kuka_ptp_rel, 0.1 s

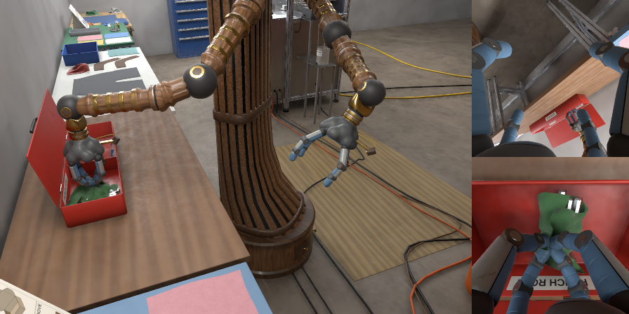R joints 90 55 77 64 -52 -85 -64, -302 -840 909, 0 0 -100, 4 -100 0, 5, tips 0 -14 176, 10 0 173, 0 10 174, -9 0 173. L joints -48 59 -34 28 65 -75 -169, 407 -547 990, -44 -39 -81, 70 -72 -2, 160, tips 0 89 179, 90 0 179, 0 -90 179, -90 0 179. Torso joints 528. Base. Camera 643 -1505 1599, -41 76 -51, 89 46 -3

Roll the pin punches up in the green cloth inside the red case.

R: PTP_REL {A1 0.18, A2 -0.04, A3 -0.02, A4 -0.12, A5 0.03, A6 0.08, A7 -0.08}
R: GRIP(0.0)
L: GRIP(159.5)
